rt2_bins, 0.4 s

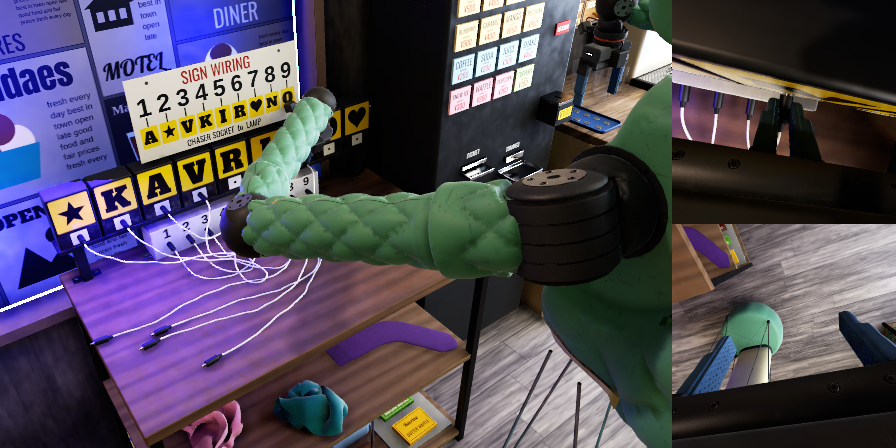R 507 -402 366, 0 0 -100, 0 -100 0, 110. L 979 132 142, 41 3 -91, 7 -100 0, 12. Base. Camera -305 800 928, 71 -42 -57, -53 -85 -2

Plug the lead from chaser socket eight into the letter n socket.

0 128 128 128 128 128 128 0 127 128 128 128 128 128 254 128 128 128
